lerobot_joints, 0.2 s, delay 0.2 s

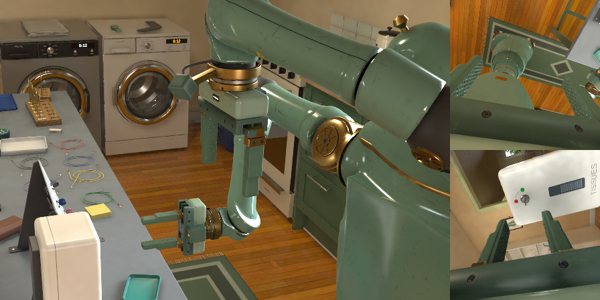R joints 29 97 -87 129 86 84 32, 375 -449 219, 99 -10 1, 1 5 -100, 46. L joints 140 -6 -99 59 -90 127 -159, 407 -63 523, 0 0 -100, 0 -100 0, 110. Torso joints 373. Camera 797 630 867, -45 -81 -37, -88 47 5
{"right_j1.pos": 29.4, "right_j2.pos": 97.3, "right_j3.pos": -86.9, "right_j4.pos": 129.3, "right_j5.pos": 85.9, "right_j6.pos": 84.5, "right_j7.pos": 31.5, "right_grip.pos": 42, "left_j1.pos": 140.0, "left_j2.pos": -5.6, "left_j3.pos": -99.0, "left_j4.pos": 59.1, "left_j5.pos": -90.2, "left_j6.pos": 127.4, "left_j7.pos": -159.1, "left_grip.pos": 100, "t1.pos": 373.2}

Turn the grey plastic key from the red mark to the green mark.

{"right_j1.pos": 29.3, "right_j2.pos": 97.3, "right_j3.pos": -87.2, "right_j4.pos": 129.3, "right_j5.pos": 85.2, "right_j6.pos": 85.2, "right_j7.pos": 31.3, "right_grip.pos": 42, "left_j1.pos": 140.1, "left_j2.pos": -5.6, "left_j3.pos": -99.0, "left_j4.pos": 59.2, "left_j5.pos": -90.2, "left_j6.pos": 127.3, "left_j7.pos": -159.1, "left_grip.pos": 100, "t1.pos": 373.1}
